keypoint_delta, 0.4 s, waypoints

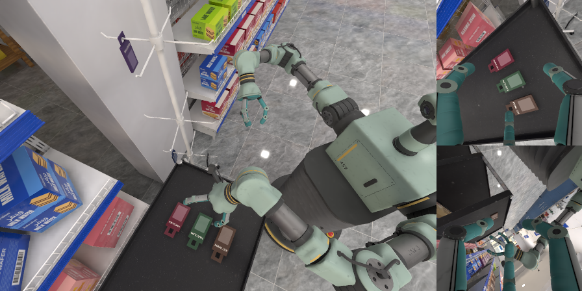R 131 624 467, 14 54 -83, 43 -79 -44, 56, tips 0 -40 147, 30 17 146, -30 17 146. L -42 659 160, -51 86 4, 40 20 90, 129, tips 0 72 146, 63 -36 147, -62 -36 147. Camera 1678, -1 87 50, 100 1 0

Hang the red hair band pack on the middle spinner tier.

R463521430496456460507438491t500504499i502501500m498501500 L404593472497499508427437564t500500500i500500500m500500500
